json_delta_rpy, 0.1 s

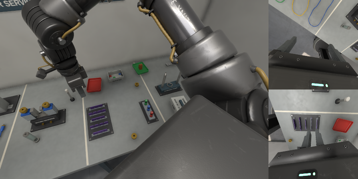R 498 -87 181, 0 0 -100, 99 -12 0, 16. L 471 388 243, 0 0 -100, 0 -100 0, 110. Base. Head -40 50. Camera 109 -50 583, 49 -41 -77, -64 -77 0

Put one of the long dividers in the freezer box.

{"right": {"position": {"x": -4.7, "y": -4.9, "z": -17.2}, "rotation": {"roll": 0.0, "pitch": 0.0, "yaw": -3.1}}}
